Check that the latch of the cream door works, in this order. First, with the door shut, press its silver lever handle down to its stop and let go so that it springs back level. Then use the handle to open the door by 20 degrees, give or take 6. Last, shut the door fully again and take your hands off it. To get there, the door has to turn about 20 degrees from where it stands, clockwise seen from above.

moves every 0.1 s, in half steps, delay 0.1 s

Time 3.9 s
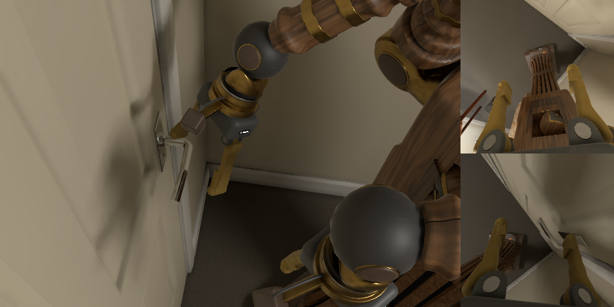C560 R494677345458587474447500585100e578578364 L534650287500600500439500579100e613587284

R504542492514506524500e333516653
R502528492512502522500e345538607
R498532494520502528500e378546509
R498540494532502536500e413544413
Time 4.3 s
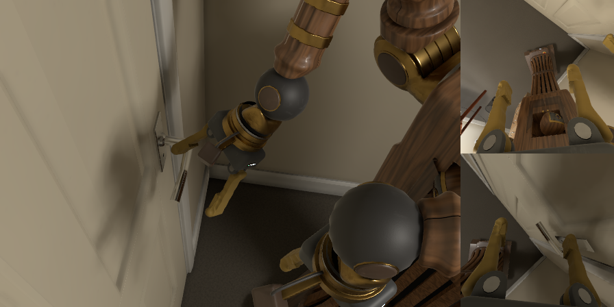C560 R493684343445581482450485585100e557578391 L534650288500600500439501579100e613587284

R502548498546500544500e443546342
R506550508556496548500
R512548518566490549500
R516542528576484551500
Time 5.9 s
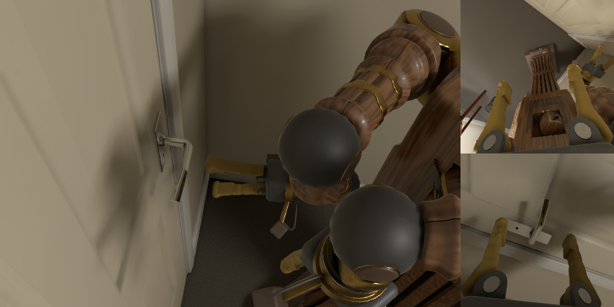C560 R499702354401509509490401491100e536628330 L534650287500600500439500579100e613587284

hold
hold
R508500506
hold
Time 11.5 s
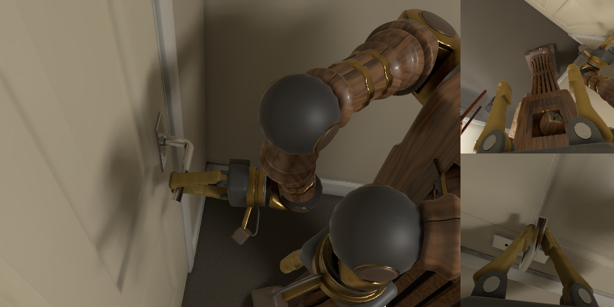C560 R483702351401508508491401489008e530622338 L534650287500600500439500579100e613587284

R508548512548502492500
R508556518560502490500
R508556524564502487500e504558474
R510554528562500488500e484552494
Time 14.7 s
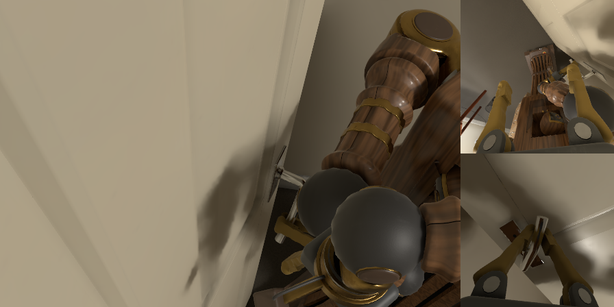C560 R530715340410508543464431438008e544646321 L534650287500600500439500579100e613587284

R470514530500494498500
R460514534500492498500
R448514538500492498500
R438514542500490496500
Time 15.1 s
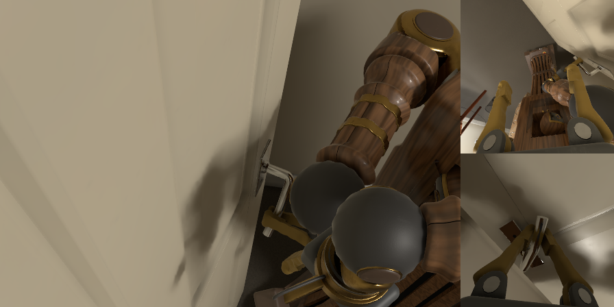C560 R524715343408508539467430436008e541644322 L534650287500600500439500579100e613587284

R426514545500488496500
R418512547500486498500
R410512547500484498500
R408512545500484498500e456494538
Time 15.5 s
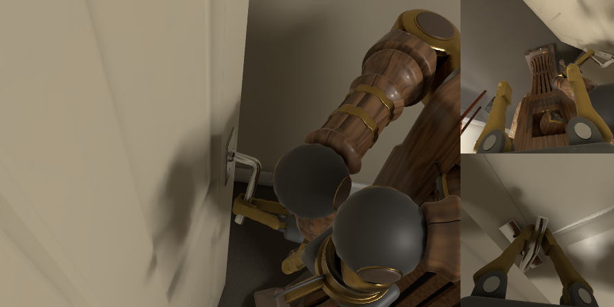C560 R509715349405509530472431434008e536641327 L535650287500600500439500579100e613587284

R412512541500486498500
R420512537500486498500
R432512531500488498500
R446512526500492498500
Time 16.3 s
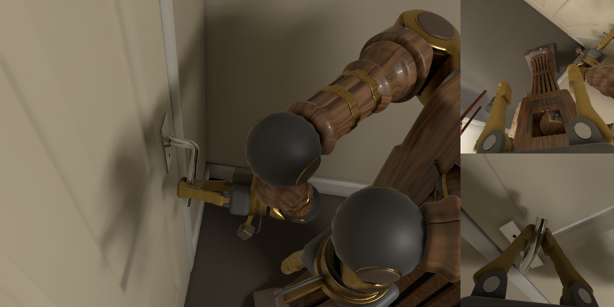C560 R485715356402509515483431430008e527637335 L534650287500600500439500579100e613587284

R486512516
R488512514
R492512514
hold
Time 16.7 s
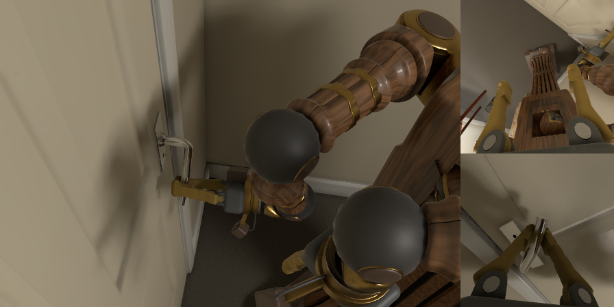C560 R483715356402509515483431430007e526637336 L535649287500600500439500579100e613587284

hold
R494506508490502500500
R496500502478502502500
R496486494458502504500
R494476488444502506500e480472534
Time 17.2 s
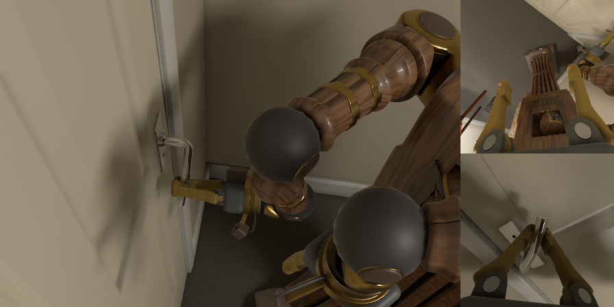C560 R483714355401509514484427434007e526636337 L535649287500600500439500579100e613587284

R494466486432500507500
R494462490430500507500
R496466494438500506500
R496472498450502506500
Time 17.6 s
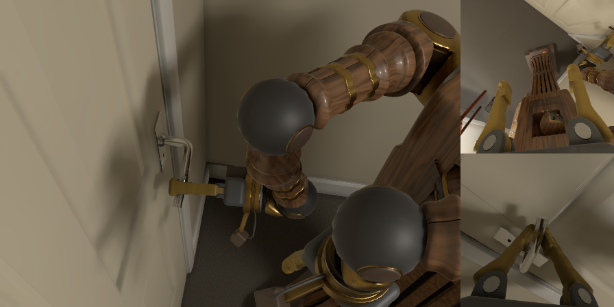C560 R482707352401510511487408464007e524628343 L535649287500600500439500579100e613587284

R496480502464502504500
R498486502476502502540
R502490502486500502540
R508494502492500500540e508498490
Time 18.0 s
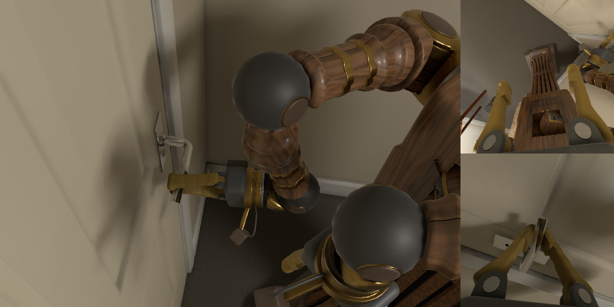C560 R482702351401509509490401488009e522624348 L534649287500600500439500579100e613587284

R520492502496500502540e516498478
R530494500498500500528e524500468
R544496498500502500500e532504458
R558496496e540504450
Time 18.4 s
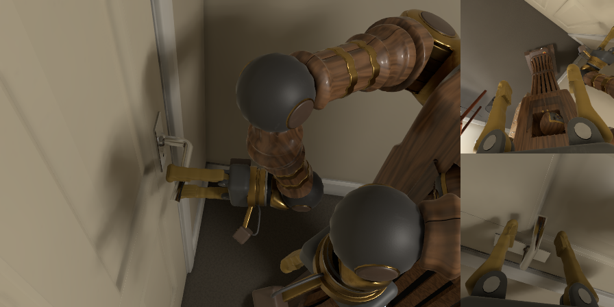C560 R484701351401509508490401491070e524623345 L534650287500600500439500579100e613587284

R576494495e548506444
R586492495e560508440
R584492497e552508450
R576494497
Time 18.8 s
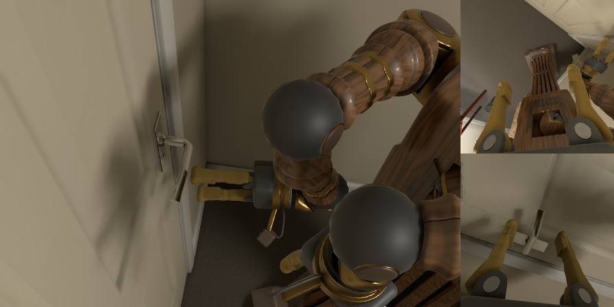C560 R496700350401510508490401491070e533623335 L534650287500600500439501579100e613587284

R558496500
R540498502
hold
hold
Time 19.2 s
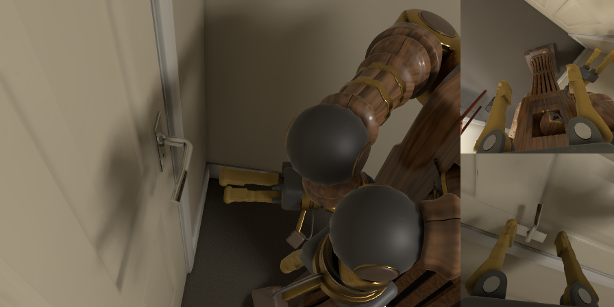C560 R506699349401510508490401491070e539625330 L534650287500600500439501579100e613587284

hold
hold
hold
hold
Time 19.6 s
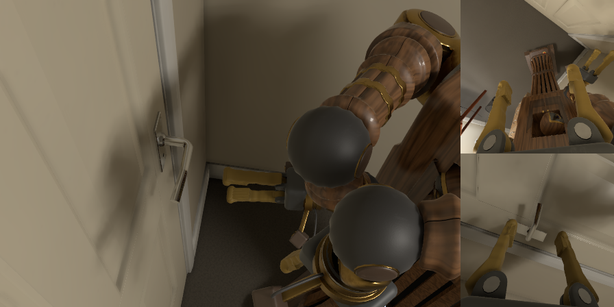C560 R507699349401509509490401491070e539625329 L534650287500600500439500579100e613587284

hold
hold
hold
hold
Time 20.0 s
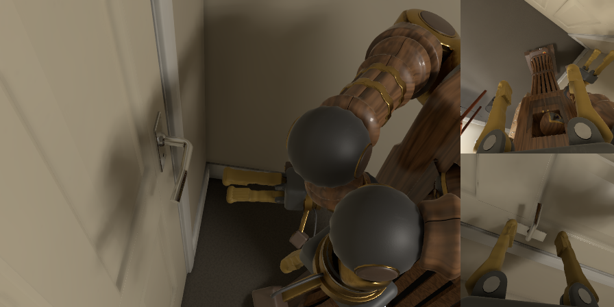C560 R507699349401509509490401491070e539625329 L534650287500600500439500579100e613587284

done
